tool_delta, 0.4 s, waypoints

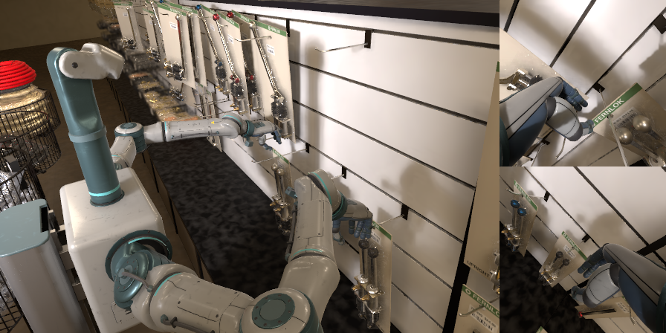R 189 576 718, 8 99 6, 79 -10 60, 27, tips 15 26 122, 21 69 123, 4 68 123, -12 69 119, -28 71 108. L 48 595 1323, 31 88 36, -82 44 -36, 28, tips 15 -26 122, 21 -68 123, 4 -69 123, -12 -69 120, -28 -72 108. Camera 1564, -4 46 89, 100 8 0

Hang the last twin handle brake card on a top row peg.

R500500500500500500499t500500500i500500499m500499500r500499500l500500499 L509512540500500500482t500491500i500509499m500511500r500509500l500505500
